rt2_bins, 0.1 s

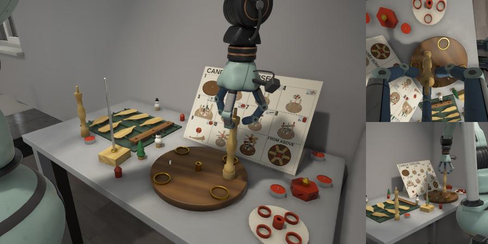R 378 -300 175, 1 0 -100, -57 82 0, 34, tips 0 -25 132, 22 12 133, -22 13 133. Base. Camera -108 -474 399, 76 51 -40, 55 -83 1

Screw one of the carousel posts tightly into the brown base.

0 128 128 128 128 128 128 205 128 132 129 124 126 128 131 126 128 128 128 128
